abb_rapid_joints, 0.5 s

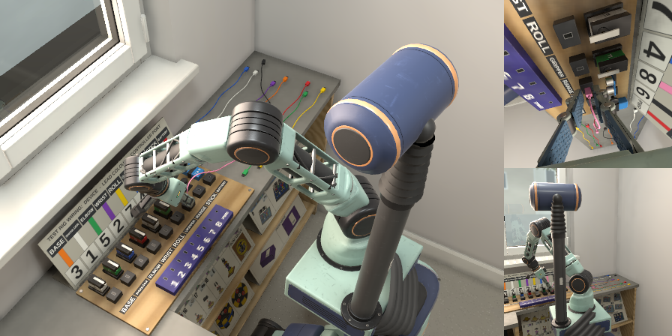R joints -54 35 -31 106 -14 54 120, 464 104 61, 7 -50 -87, 99 12 1, 20. Torso joints 214. Base. Camera -216 727 1187, 40 -54 -74, -81 -59 0
MoveAbsJ [-54.3,35.0,-30.6,106.0,-14.1,53.7,119.5], vmax, fine, tool0;
g_MoveTo 20.0;
Set_torso [213.6];
Set_base [0.0,0.0,0.0];

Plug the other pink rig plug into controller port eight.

MoveAbsJ [-53.0,27.1,-30.2,104.4,-19.8,63.4,103.8], vmax, fine, tool0;
g_MoveTo 29.0;
Set_base [-0.1,-0.1,0.0];
